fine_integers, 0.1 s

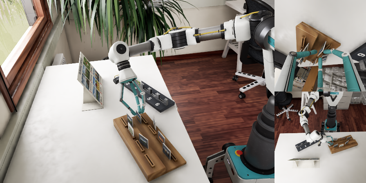R 657 13 67, -26 57 -78, -91 -40 0, 26, tips 0 -19 200, 17 10 200, -16 10 200. Camera 647 819 744, 1 -82 -57, -100 2 -5
65715,1329,6658,-22323,14573,7899,2566,0,-1930,19953,1680,971,19980,-1640,957,19955

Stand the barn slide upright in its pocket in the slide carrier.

65722,1338,5434,-22327,14577,7891,2578,0,-1936,19950,1683,984,19975,-1595,919,19950
